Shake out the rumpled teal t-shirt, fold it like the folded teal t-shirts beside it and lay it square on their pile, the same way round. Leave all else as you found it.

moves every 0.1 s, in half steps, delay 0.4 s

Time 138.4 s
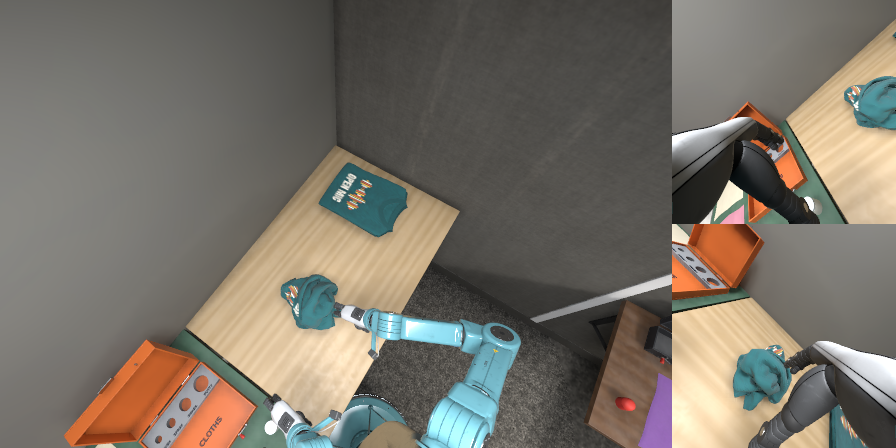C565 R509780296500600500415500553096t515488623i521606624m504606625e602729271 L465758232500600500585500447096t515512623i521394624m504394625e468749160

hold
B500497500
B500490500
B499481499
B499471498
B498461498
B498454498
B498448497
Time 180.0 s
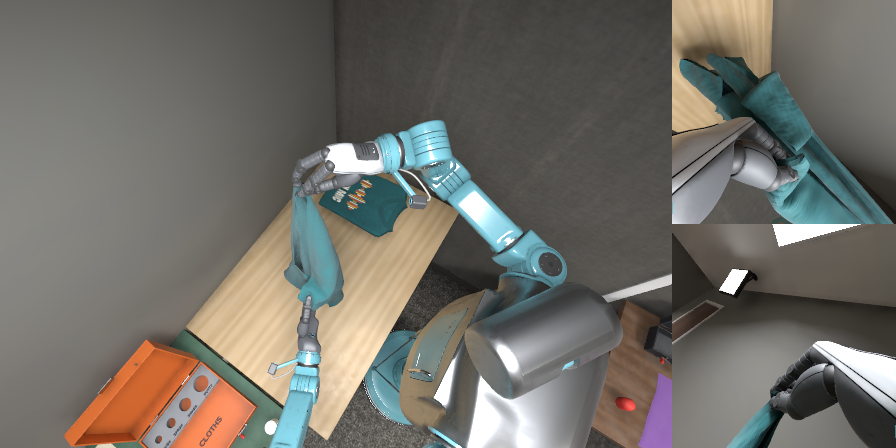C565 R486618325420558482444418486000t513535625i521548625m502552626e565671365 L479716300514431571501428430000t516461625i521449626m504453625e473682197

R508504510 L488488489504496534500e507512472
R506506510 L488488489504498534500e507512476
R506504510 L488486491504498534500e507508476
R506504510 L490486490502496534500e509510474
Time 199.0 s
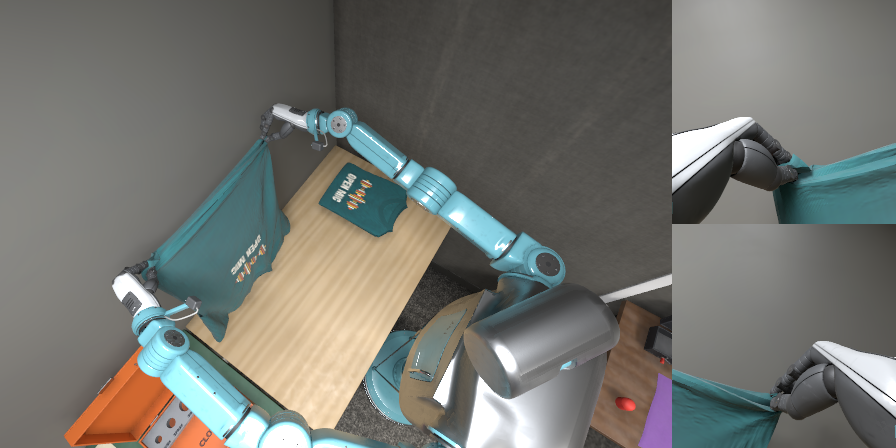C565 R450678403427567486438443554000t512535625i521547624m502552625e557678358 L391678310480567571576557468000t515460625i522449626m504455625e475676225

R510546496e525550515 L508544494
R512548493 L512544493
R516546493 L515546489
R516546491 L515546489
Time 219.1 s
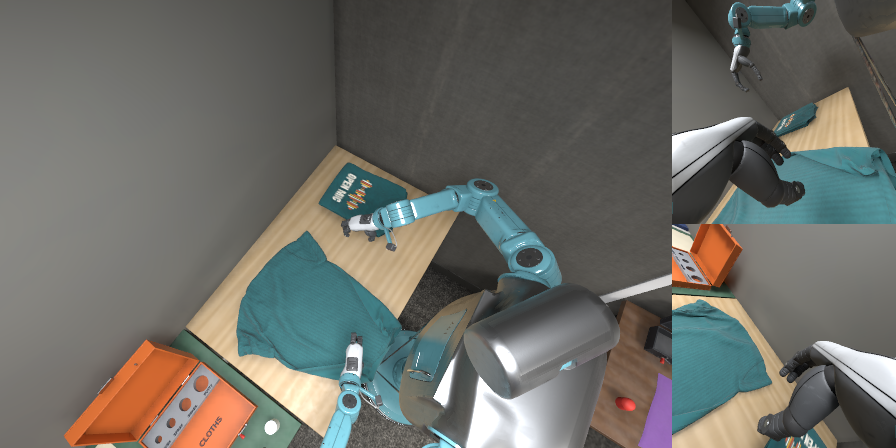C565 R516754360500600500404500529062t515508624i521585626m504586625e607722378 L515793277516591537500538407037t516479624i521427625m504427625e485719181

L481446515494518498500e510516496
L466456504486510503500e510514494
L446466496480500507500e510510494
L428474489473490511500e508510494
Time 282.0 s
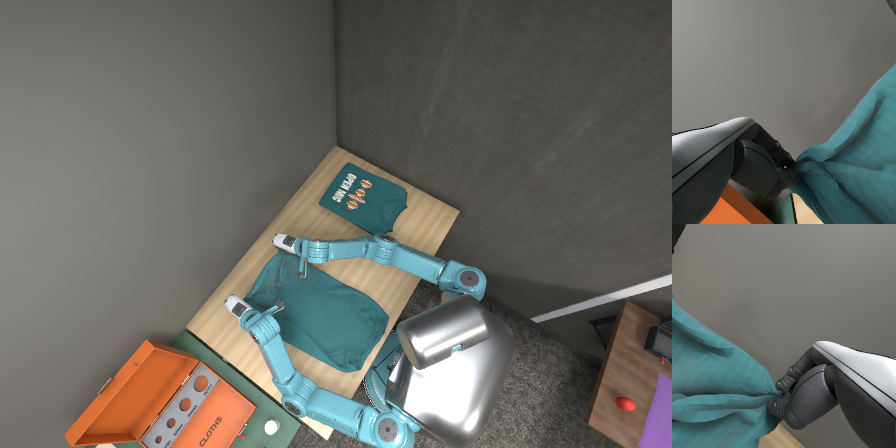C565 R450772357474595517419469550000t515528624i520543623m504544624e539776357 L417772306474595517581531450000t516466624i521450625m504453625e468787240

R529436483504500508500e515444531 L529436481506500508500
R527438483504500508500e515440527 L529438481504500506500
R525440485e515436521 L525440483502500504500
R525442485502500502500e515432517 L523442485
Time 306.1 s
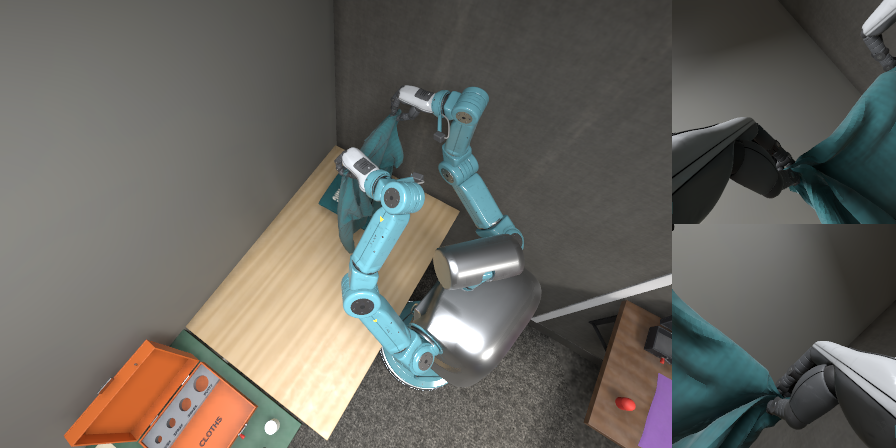C565 R541681425461587530430451552000t515528623i521543623m504544624e594719403 L506676374467586538557550435000t516465624i522450625m504454625e513703300

R536510542504506506500 L540510538510502506500
R534508540504504506500 L538510538510502506500
R521504525504502504500 L523506523
L508502506502502502500
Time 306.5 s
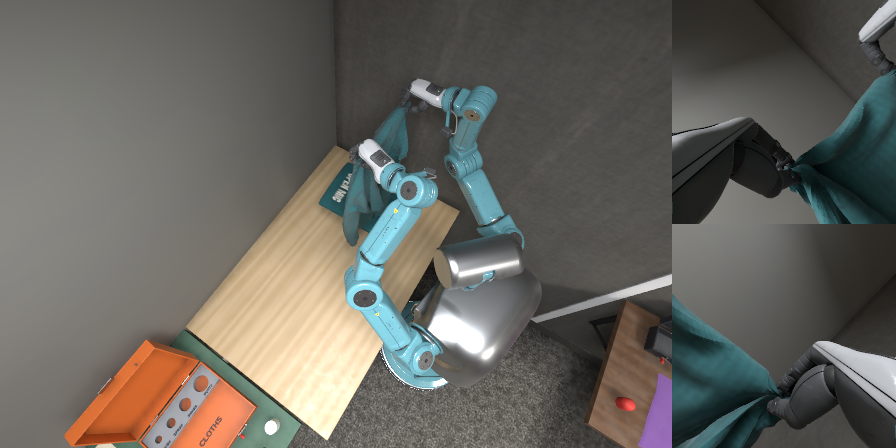C565 R549682435458583535435445553000t515528623i521543623m504544624e601724412 L514677383463582544552558437000t516465624i522450626m504454625e515704305

R500500498
hold
hold
R513504515498504500500 L515504515502502502500
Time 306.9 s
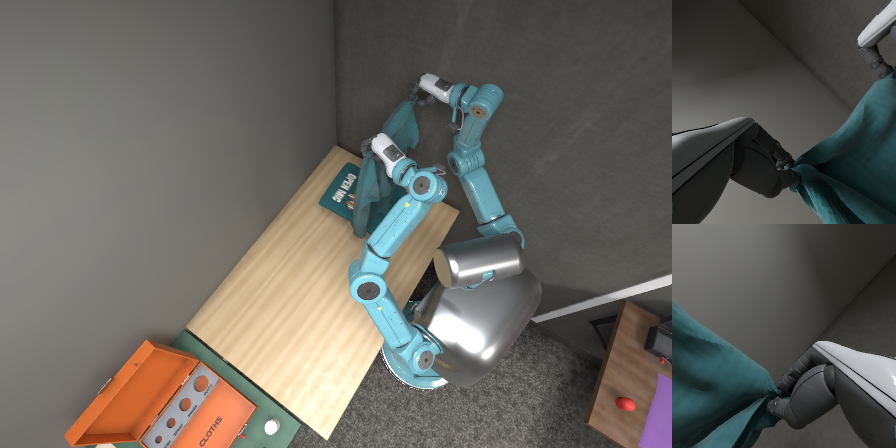C565 R554684442456581538439441553000t515528623i521543623m504544624e605728417 L521679390461578549549563439000t516465624i522450626m504454625e517705309

R525508527498506498500 L529508525504504502500
R532512536498506498500 L536512534504506502500
R530512533 L533512532504506504500
R519506521500504500500 L519508519
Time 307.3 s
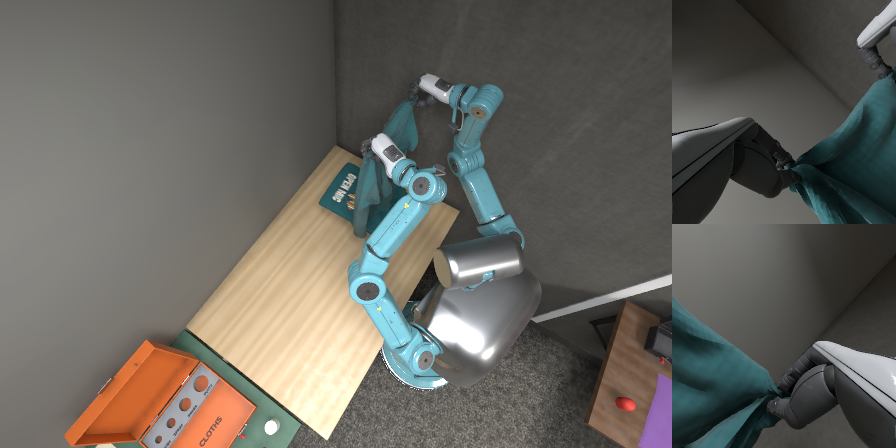C565 R555684442456581539439442554000t515528623i521543623m504544624e606729418 L521679391461577550548563439000t516465624i522450626m504454625e517706309

hold
hold
hold
hold
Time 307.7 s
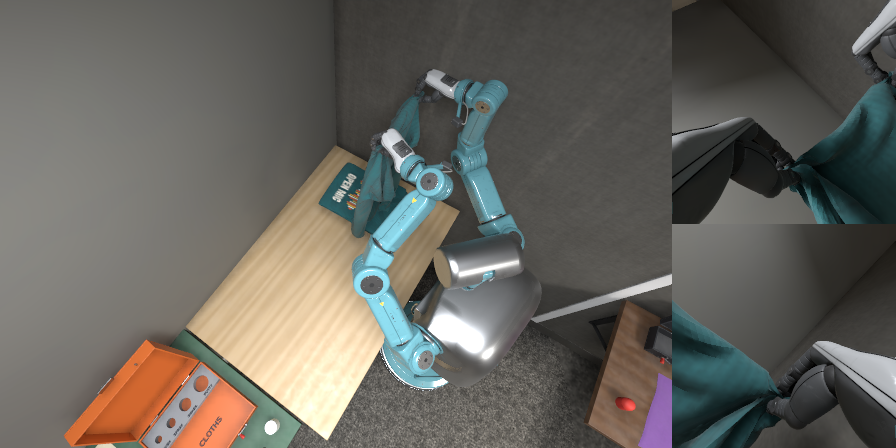C565 R561686449458582539440443556000t515528623i521543623m504544624e609730420 L528681397461575553545566439000t516465624i522450626m504454625e519707313

hold
L500500500
R502498500
L502500500
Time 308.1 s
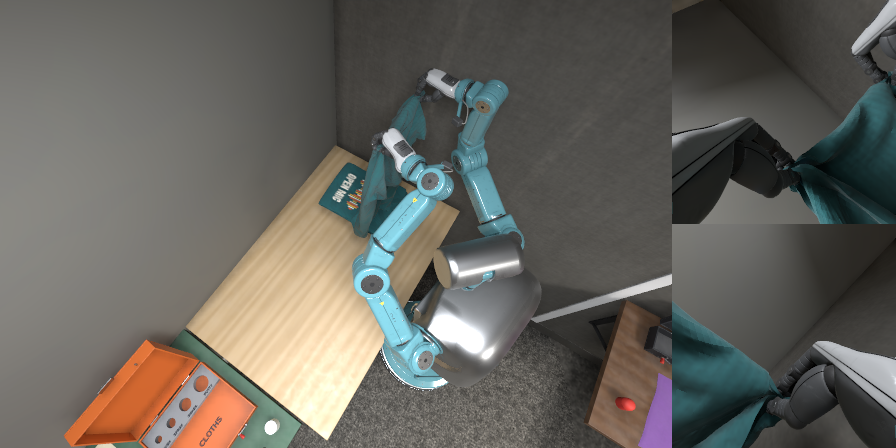C565 R561686449459582540441443557000t515528623i521543623m504544624e610731420 L528681397461575553545566439000t516465624i522450626m504454625e520707313

hold
R500500500
L500498500
hold
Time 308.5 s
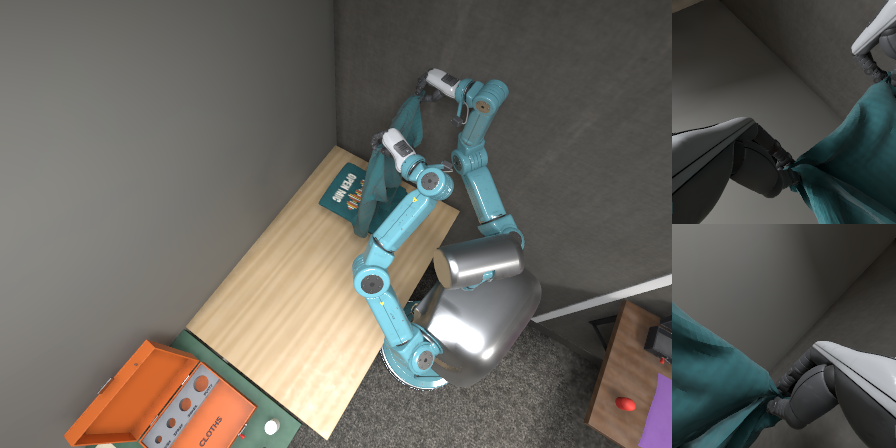C565 R561686449459582540441443557000t515528623i521543623m504544624e610730420 L528681397461575553545566439000t516465624i522450626m504454625e520707313

R506502506 L508502506502502500500e502496498
R519506519498502498500 L521508519504504502500e508492498
R523508525498504498500 L525508523504504502500e510494500
R515504515 Le508496500
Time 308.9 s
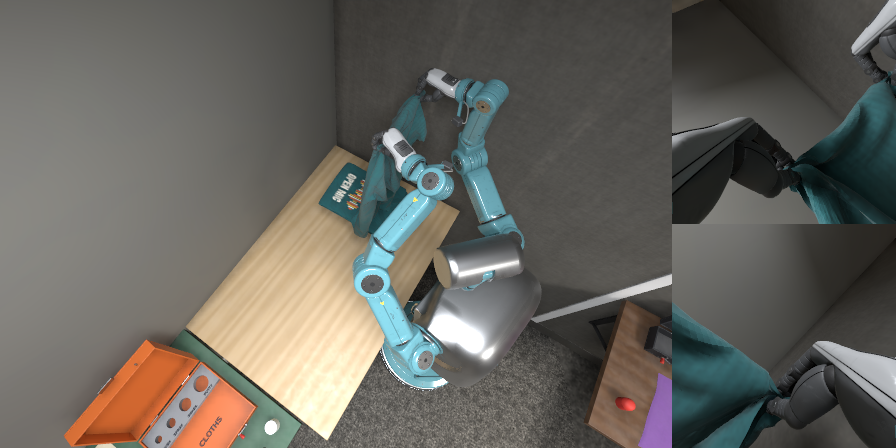C565 R561686449459582540441443557000t515528623i521543623m504544624e610730420 L528681397461575553545566439000t516465624i522450626m504454625e520707313

L504500502
hold
hold
hold
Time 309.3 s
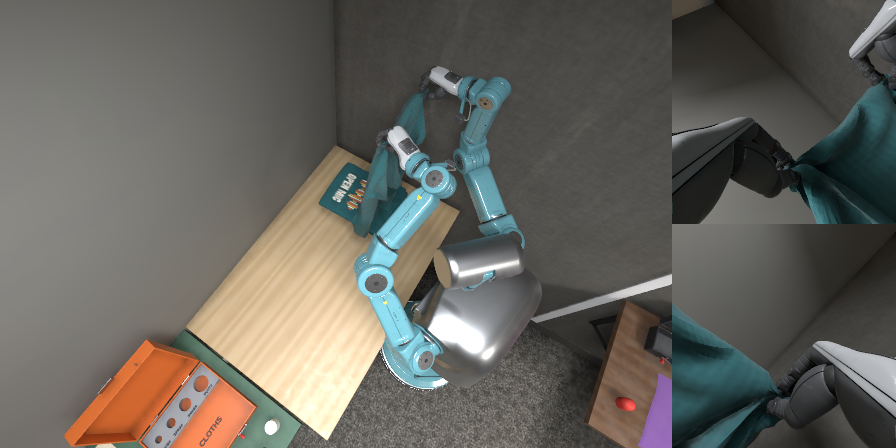C565 R565687453460583540441444558000t515528623i521543623m504544624e612731421 L532682401461574555542567440000t516465624i522450626m504454625e521706313

hold
hold
hold
R500500500
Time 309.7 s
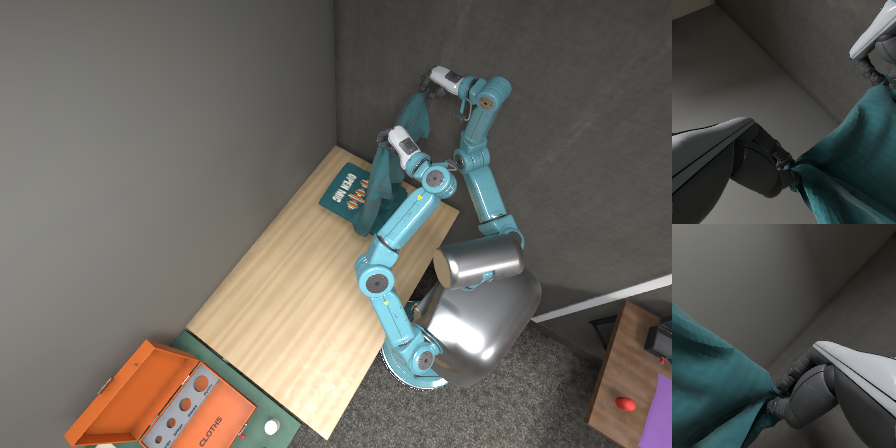C565 R565687453460583540441444558000t515528623i521543623m504544624e612731421 L532682400461574555543568440000t516465624i522450626m504454625e522706313

hold
hold
hold
L500500500
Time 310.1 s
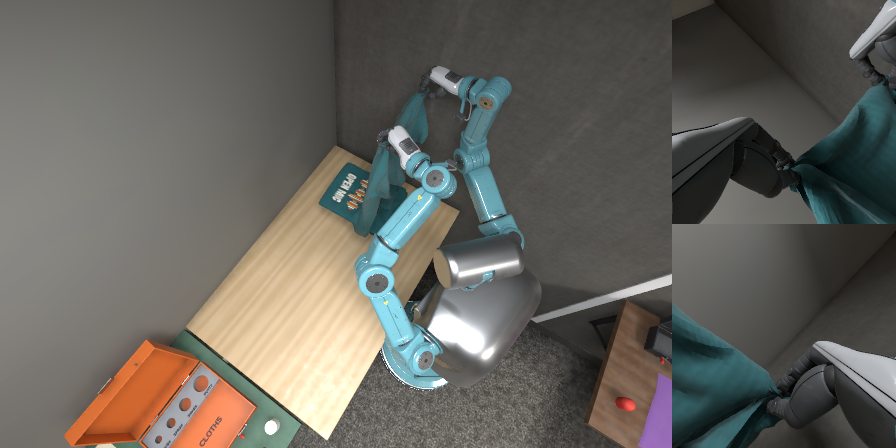C565 R565687453460583540441444558000t515528623i521543623m504544624e612731421 L532682400461574555543567440000t516465624i522450626m504454625e522706313

hold
hold
hold
hold
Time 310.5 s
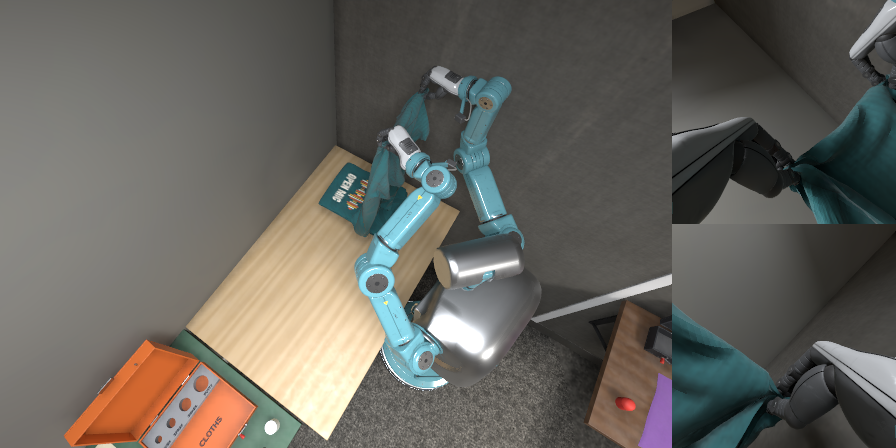C565 R565687453460583540441444558000t515528623i521543623m504544624e612731421 L532682400461574555543567440000t516465624i522450626m504454625e522706313

hold
hold
hold
hold
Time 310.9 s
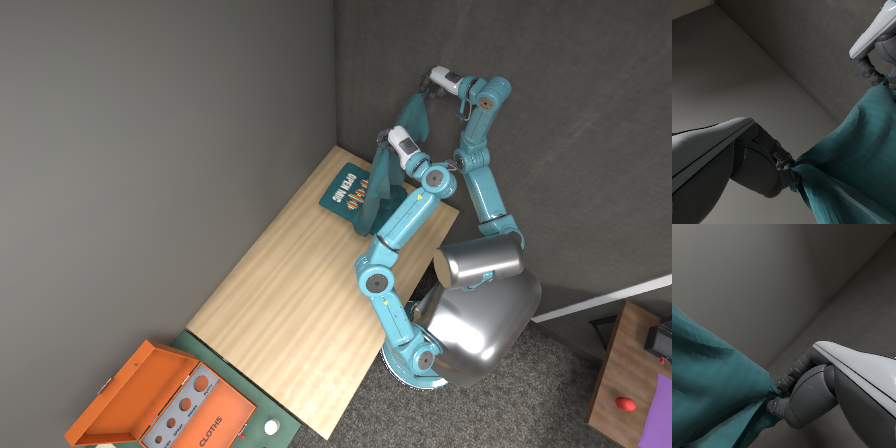C565 R565687453460583540441444558000t515528623i521543623m504544624e612731421 L532682400461574555543567440000t516465624i522450626m504454625e522706313

hold
hold
hold
hold
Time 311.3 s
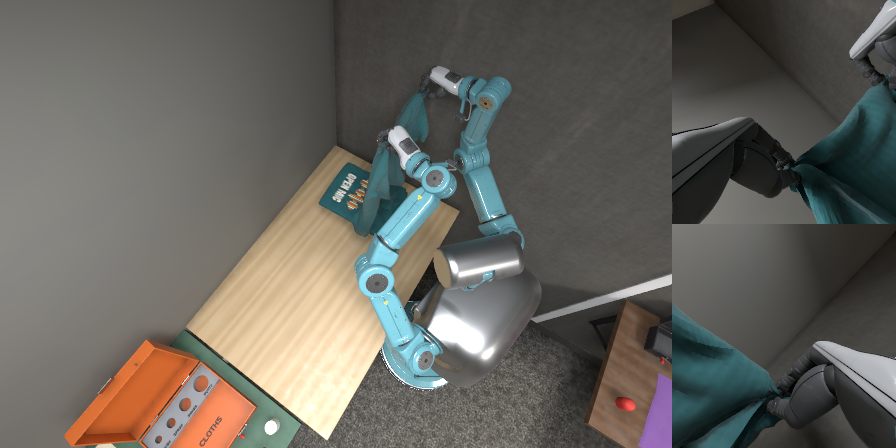C565 R565687453460583540441444558000t515528623i521543623m504544624e612731421 L532682400461574555543567440000t516465624i522450626m504454625e522706313

hold
hold
hold
hold
hold
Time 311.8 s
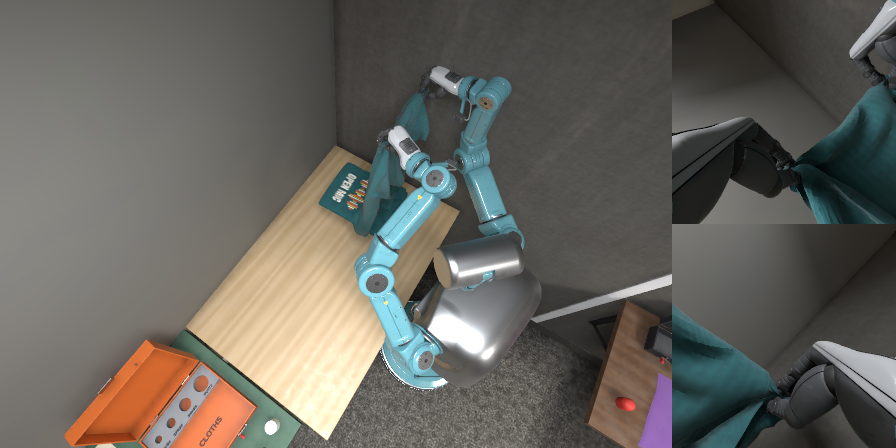C565 R565687453460583540441444558000t515528623i521543623m504544624e612731421 L532682400461574555543567440000t516465624i522450626m504454625e522706313

hold
R506508506502510502500 L506506506e504494498
R511514513502520502500 L513514515e510490496
R513518517502524502500 L517518519502498502500e514490497
R511516517504522502500 L515516517e516490499
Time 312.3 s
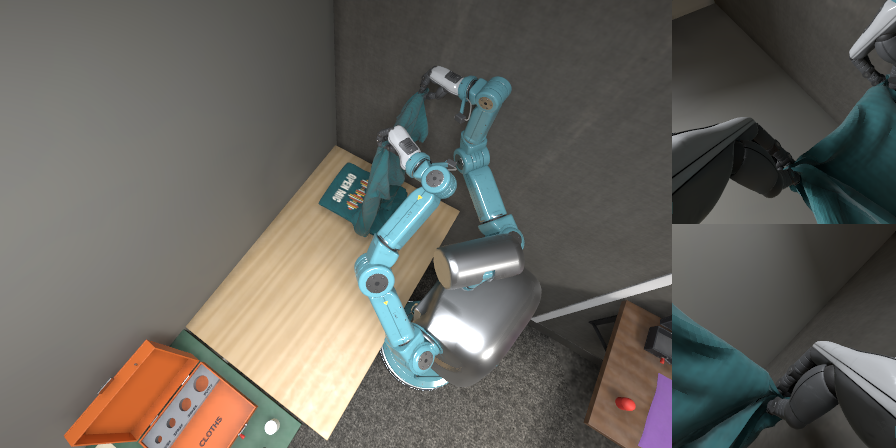C565 R565687453460583540441444558000t515528623i521543623m504544624e612731421 L532682400461574555543567440000t516465624i522450626m504454625e522706313

R506510510502514502500 L510510510e510492498
hold
L500500498500500500500
hold
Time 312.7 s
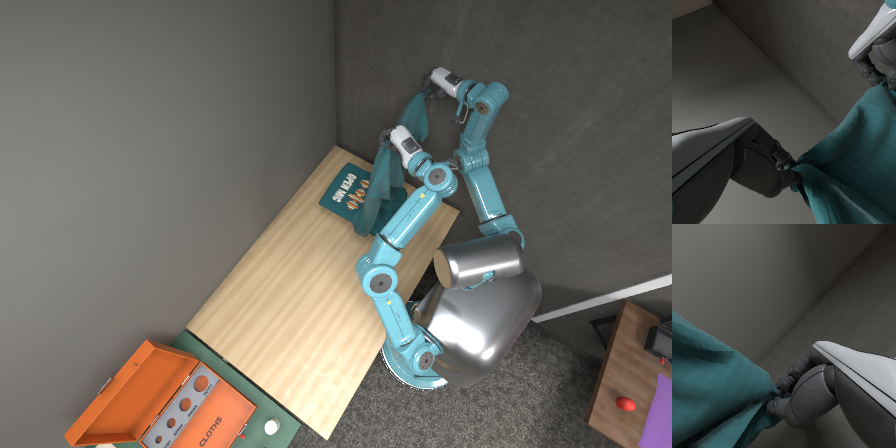C565 R567690455464582545449442564000t515528623i521543623m504544624e613734423 L534685403460573555543568440000t516465624i522450626m504454625e524704313

R500500500
hold
L500498500
hold
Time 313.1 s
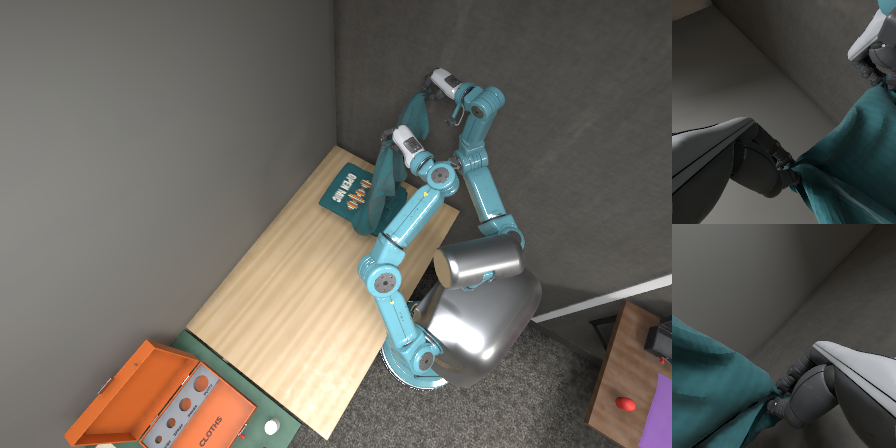C565 R567691457466581548454441566000t515528623i521543623m504544624e613735423 L535686404460573555543568441000t516465624i522450626m504454625e525703312

hold
hold
hold
hold
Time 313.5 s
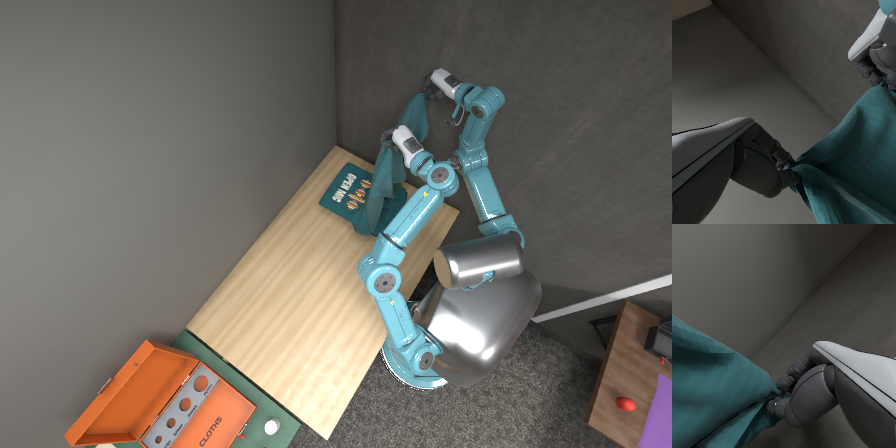C565 R567691457466581548454441566000t515528623i521543623m504544624e613735423 L535686404460573555543568441000t516465624i522450626m504454625e525703312

hold
hold
hold
hold
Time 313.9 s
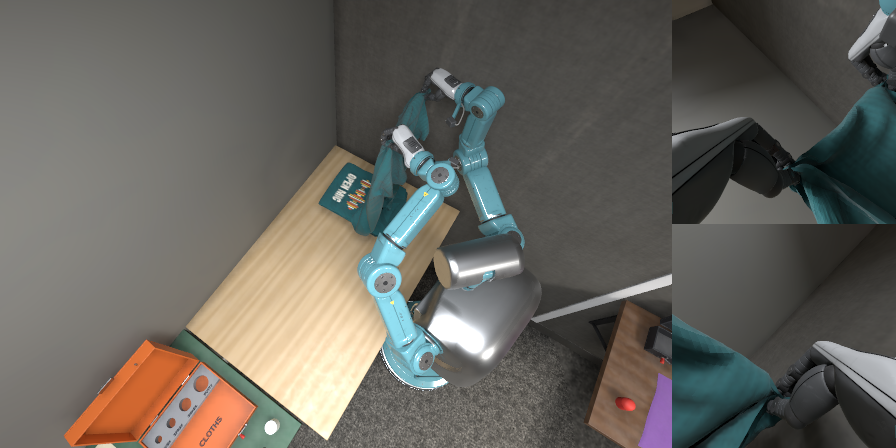C565 R567691457466581548454441566000t515528623i521543623m504544624e613735423 L535686404460573555543568441000t516465624i522450626m504454625e525703312

R496520502500502500500 L496520502498500498500e492502498
R492538506 L492538506e482506495
R490548508500502500500 L490546508496500498500e480506495
R490546508500502500500 L490544508496500498500e482508497
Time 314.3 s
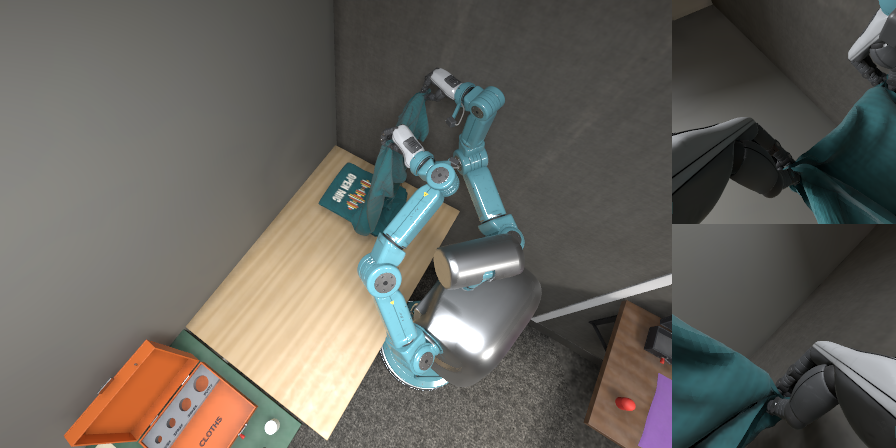C565 R567691457466581548454441566000t515528623i521543623m504544624e613735423 L535686404460573555543568441000t516465624i522450626m504454625e525703312

R488538507 L488538507496500498500e482510501
R486528509 L484530509
R490514508 L488516507
hold
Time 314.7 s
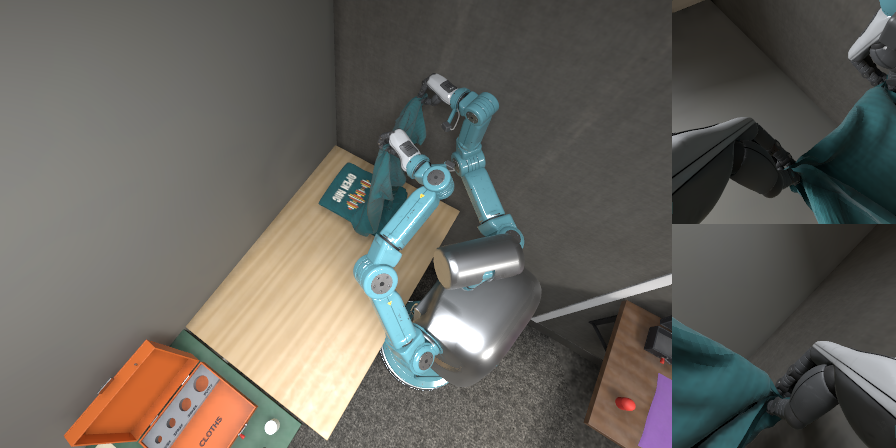C565 R566698458466581548454441567000t515528623i521543623m504544624e613742425 L533693405461575554544567439000t516465624i522450626m504454625e522704311

R500500500
hold
hold
R492512504 L494510504
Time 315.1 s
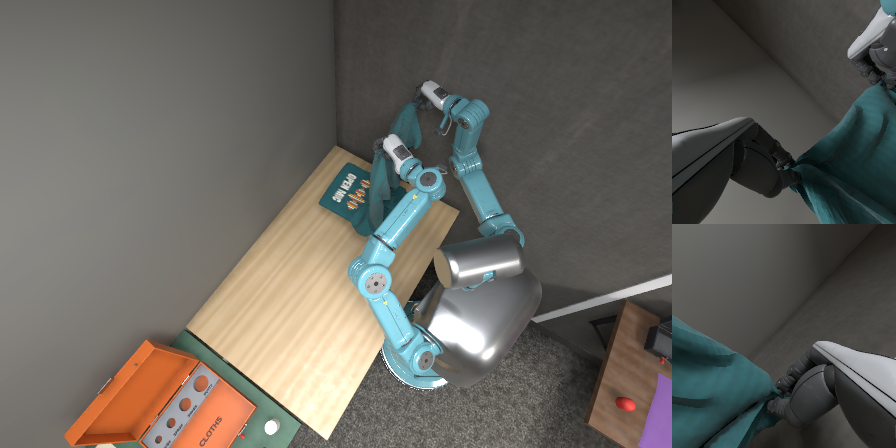C565 R563704459467581549455441567000t515528623i521543623m504544624e613747426 L531699407462576553544565438000t516465624i522450626m504454625e519706312

R488520507500498500500 L488520507500500498500
R490516508 L488518507
hold
hold
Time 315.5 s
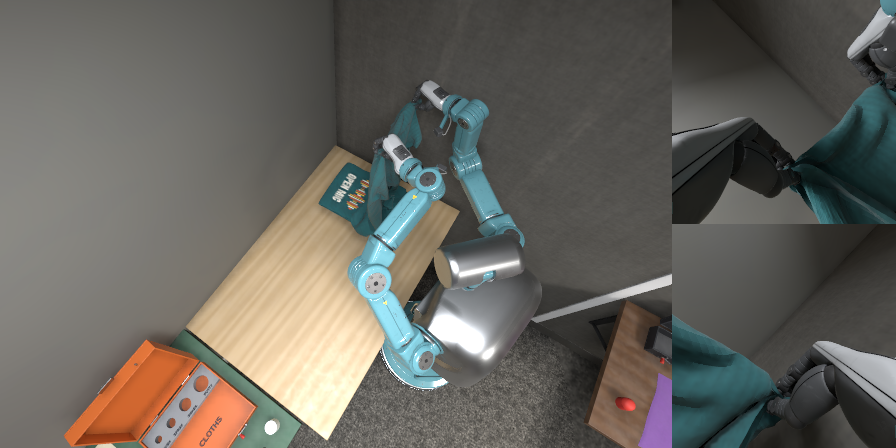C565 R563704459467581549455441567000t515528623i521543623m504544624e613747426 L531699407462576553544565438000t516465624i522450626m504454625e519706312

hold
hold
R492512506 L492510506498500500500
R483524511 L484522509
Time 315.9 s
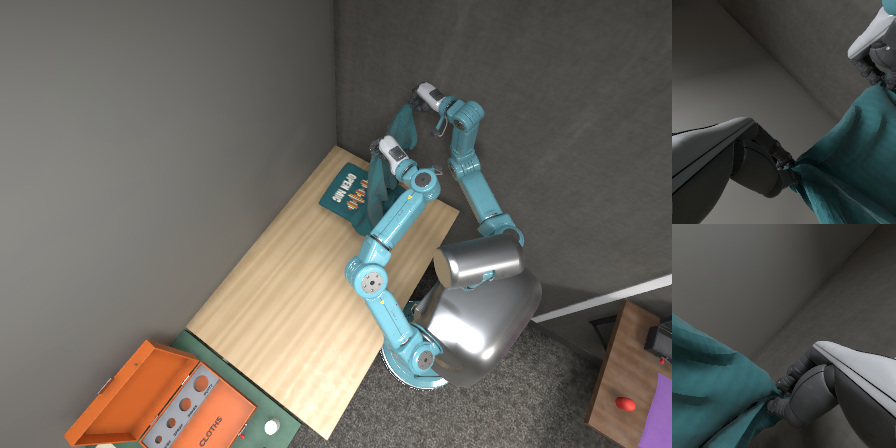C565 R561707461466581548454441566000t515528623i521543623m504544624e613750426 L529702408462576552545565438000t516465624i522450626m504454625e517708312

R475532515500498500500 L475530515
R473530515500496500500 L473532517
R484518509 L483520511
R496506504
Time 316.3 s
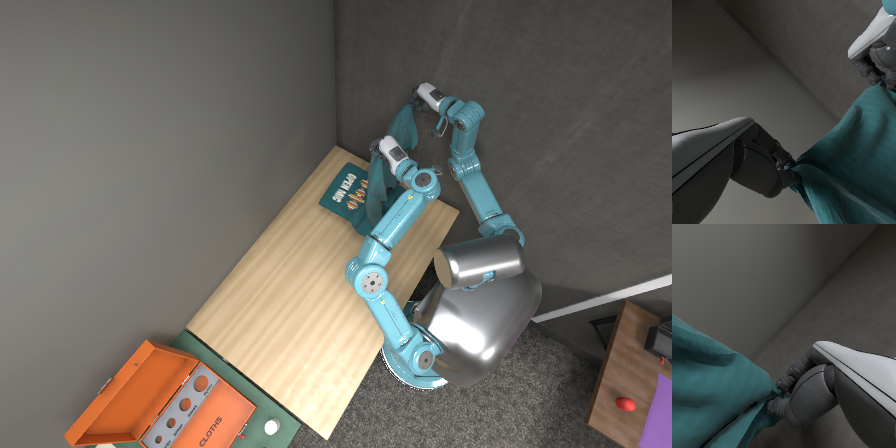C565 R561708461466581548454441567000t515528623i521543623m504544624e613751427 L529703408462577552545564438000t516465624i522450626m504454625e517708313

hold
hold
hold
R488514507502498500500 L488514507
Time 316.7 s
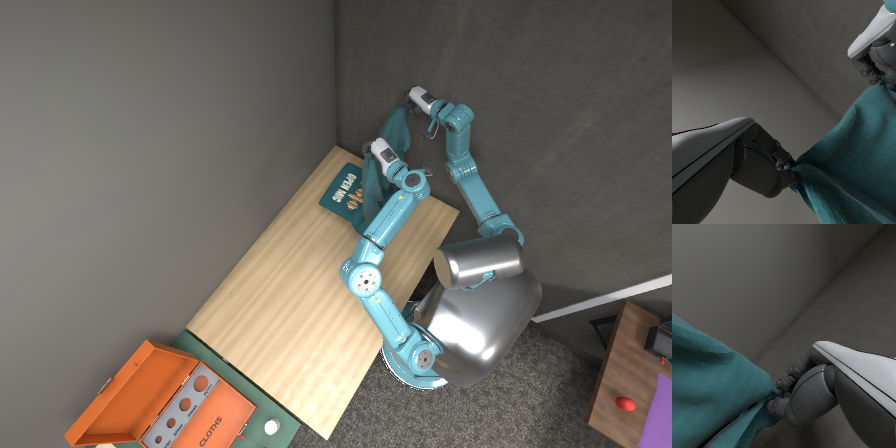C565 R556714464466581548453441566000t515528623i521543623m504544624e612755427 L524709411462577552545564438000t516465624i522450626m504454625e513712314

R475528515 L475528515
R469536521500496502500 L469536519
R469536521500496502500 L469536519e486516501
R473534519 L473534519
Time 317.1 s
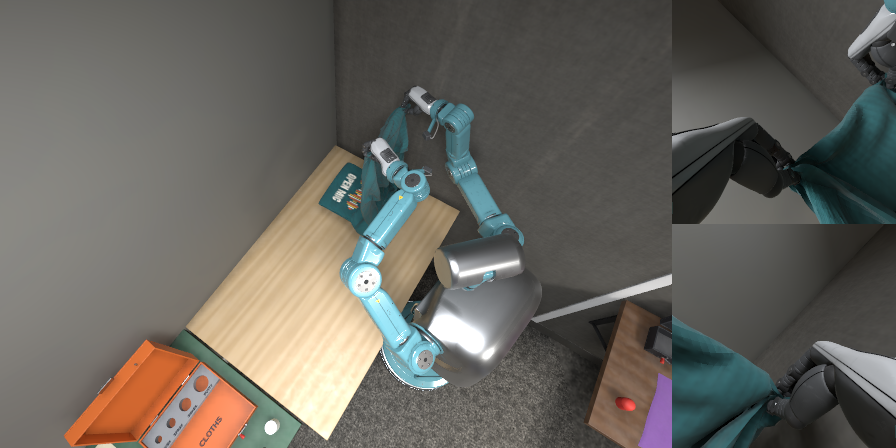C565 R556714464466581548453441566000t515528623i521543623m504544624e612755427 L524709411462577552545564438000t516465624i522450626m504454625e513712314

R471534517502496500500 L473532519
R471534519 L469534519
R471534519502496502500 L469534519
R471534519502496502500 L471534519
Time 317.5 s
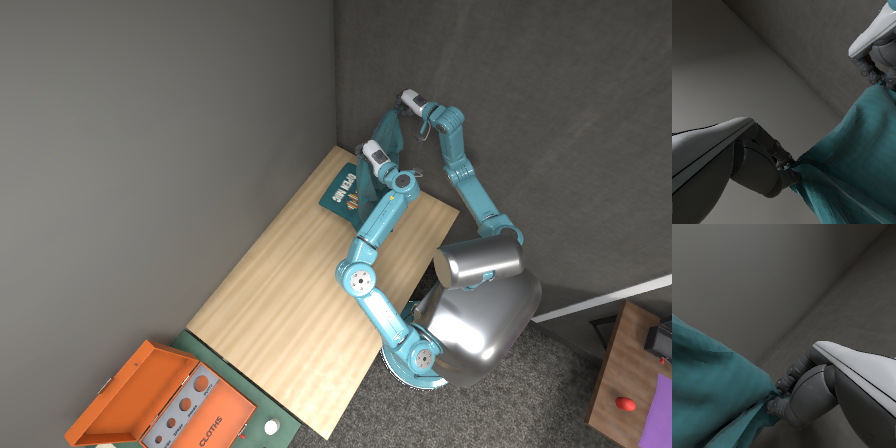C565 R550720467464580547452440564000t515528623i521543623m504544624e611761427 L518715415462577552545564438000t516465624i522450626m504454625e510716314

R471534519 L471534519
R471534519502496500500 L469534519
R471534519 L469534517
R471534519500496502500 L471534517
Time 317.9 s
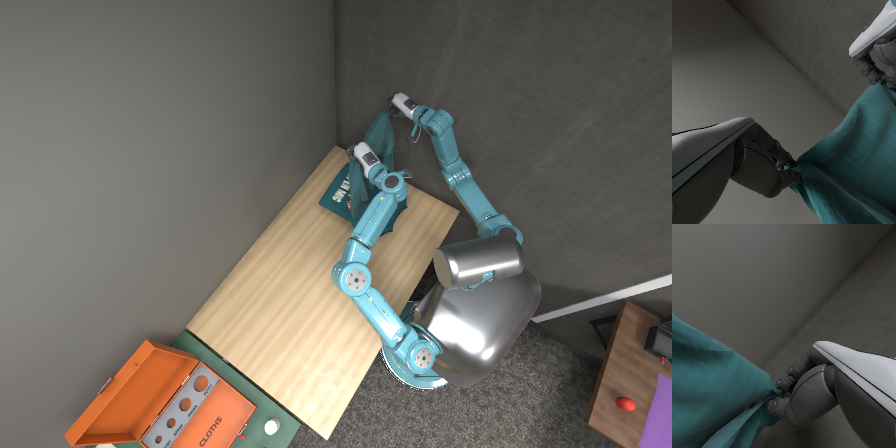C565 R544727471462580547451440562000t515528623i521543623m504544624e611766426 L512723419462577552545564438000t516465624i522450626m504454625e507720315

R471534519500496502500 L471534519e494518506
R471534519502496502500 L471534519e494518506
R471534517504498502500 L473534519502500502500e494520506
R473534517504498502500 L473534517504500502500e494520508
